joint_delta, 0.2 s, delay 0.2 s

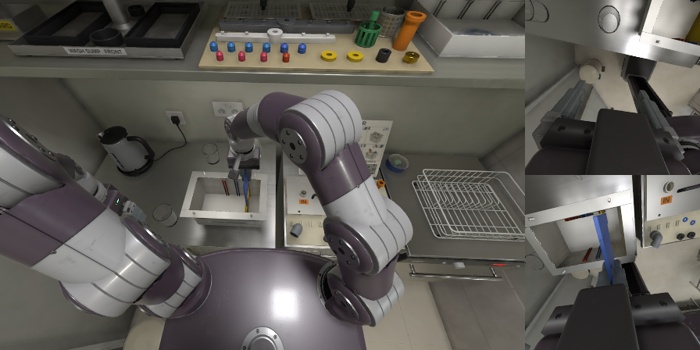R joints -38 26 14 92 0 48 39, 393 68 322, -1 -1 -100, -2 -100 1, 7. L joints 53 -1 13 129 1 39 -54, 219 400 357, 1 0 -100, 0 -100 0, 94. Torso joints 938. Base. Camera 12 4 901, 55 2 -83, 3 -100 0

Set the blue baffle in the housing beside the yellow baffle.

R441614482383506516555493 L499499500501500501501500 B500500500
